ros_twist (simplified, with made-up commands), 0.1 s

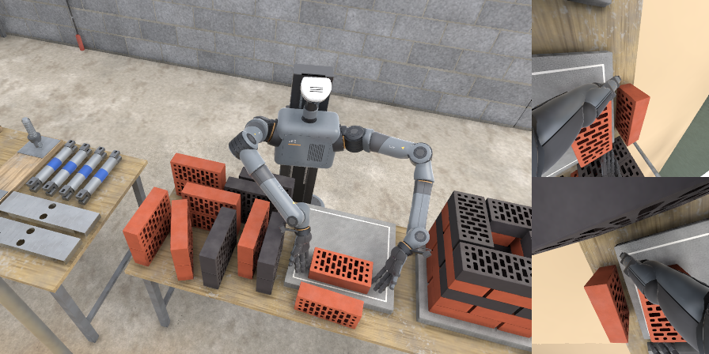R 661 26 164, 88 39 -28, -25 -12 -96, 25, tips 58 103 74, 33 139 102, 6 150 106, -21 140 102. L 666 299 182, 48 -87 6, -25 -7 97, 26, tips 58 -103 74, 33 -138 102, 6 -152 102, -21 -139 102. Base. Camera 1428 -133 1455, -69 -2 -72, -8 100 5

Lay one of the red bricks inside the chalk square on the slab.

right_twist: {linear: {x: -0.028, y: -0.067, z: -0.032}, angular: {x: -0.21, y: 0.02, z: 0.08}}
right_gripper: {position: 0.024}
right_thumb: {thumb_x: 0.000, thumb_y: 0.000, thumb_z: 0.000}
right_index: {index_x: 0.003, index_y: 0.018, index_z: -0.017}
right_middle: {middle_x: 0.000, middle_y: 0.000, middle_z: 0.000}
right_ring: {ring_x: 0.000, ring_y: 0.000, ring_z: 0.000}
left_twist: {linear: {x: -0.006, y: 0.081, z: -0.047}, angular: {x: 0.27, y: -0.14, z: -0.06}}
left_gripper: {position: 0.026}
left_thumb: {thumb_x: 0.000, thumb_y: 0.000, thumb_z: 0.000}
left_index: {index_x: 0.000, index_y: 0.000, index_z: 0.000}
left_middle: {middle_x: 0.000, middle_y: 0.000, middle_z: 0.000}
left_ring: {ring_x: 0.007, ring_y: 0.020, ring_z: 0.008}
cmd_vel: {linear: {x: 0.000, y: 0.000}, angular: {z: 0.00}}
